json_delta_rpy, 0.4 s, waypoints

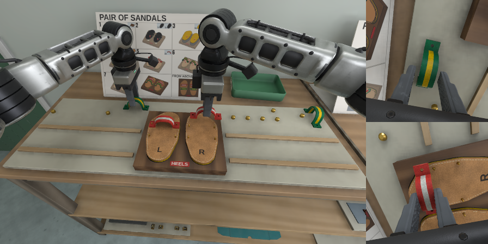R 486 -44 106, 0 0 -100, -100 1 0, 23. L 585 202 56, 0 1 -100, -100 1 0, 36. Base. Head 3 46. Camera 120 4 427, 69 4 -72, 5 -100 0

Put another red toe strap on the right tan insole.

{"right": {"position": {"x": -18.8, "y": 9.4, "z": -13.4}, "rotation": {"roll": -0.1, "pitch": 0.2, "yaw": 0.0}, "grip": 0.16}, "left": {"position": {"x": 0.0, "y": 0.0, "z": 0.2}}, "base": {"forward": -0.2, "left": -0.1, "turn_left": 0.0}, "head": {"pan": -0.1, "tilt": -0.1}}
